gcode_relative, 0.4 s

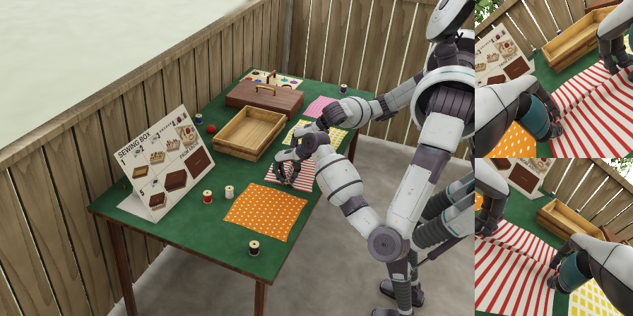R 585 31 21, 0 0 -100, 100 -2 0, 9, tips 21 41 154, 30 81 155, 6 61 155. L 587 227 21, 0 0 -100, -100 2 0, 15, tips 21 -29 154, 30 -66 155, 6 -63 155. Base. Camera 118 1625 1158, 36 -73 -58, -89 -45 1

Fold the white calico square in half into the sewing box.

T1 G91 G1 X0.0 Y0.3 Z-0.6 A0.0 B0.0 C0.0 S0.0
T1 M100 (thumb) 0.1 5.1 -0.3
T2 G91 G1 X0.0 Y0.0 Z0.0 A0.0 B0.0 C0.0 S0.0
T2 M100 (thumb) 4.0 -39.0 -14.3
T2 M100 (index) -1.9 26.1 -11.8
T2 M100 (middle) 1.2 14.1 -7.2
